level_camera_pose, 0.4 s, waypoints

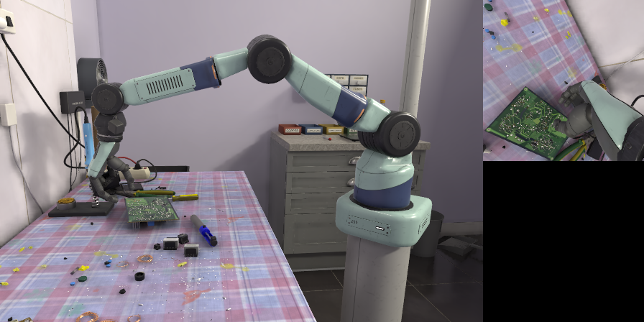R -304 270 839, 43 85 30, -80 51 -32, 34, tips 15 22 124, 24 71 125, 6 71 125, -10 40 66, -21 39 59. Camera 347, 0 22 98, 100 -1 0
R424567460543585530420551468034t500500500i500500500m500500500r500500500l500500500

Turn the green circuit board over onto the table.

R424572460548583528422555470034t500502500i500498500m500499500r500500499
